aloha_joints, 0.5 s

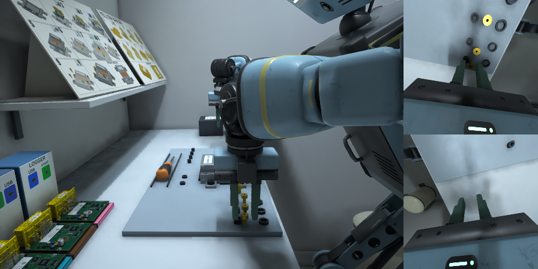R joints 115 64 -79 117 -89 97 -38, 453 -313 94, 1 0 -100, 100 2 1, 28. L joints 129 61 -105 126 89 -81 -24, 415 265 39, 0 0 -100, -100 -1 0, 25. Torso joints 363. Base. Camera 451 759 308, 8 -97 -23, -100 -7 -4
[2.248, 1.057, -1.837, 2.204, 1.546, -1.417, -0.421, 0.23, 2.009, 1.117, -1.373, 2.047, -1.562, 1.687, -0.662, 0.25, 0.363, 0.000, 0.000, 0.000]

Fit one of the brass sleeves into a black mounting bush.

[2.248, 1.057, -1.836, 2.204, 1.546, -1.418, -0.416, 0.00, 2.008, 1.117, -1.373, 2.047, -1.562, 1.687, -0.662, 0.25, 0.363, 0.000, 0.000, 0.000]
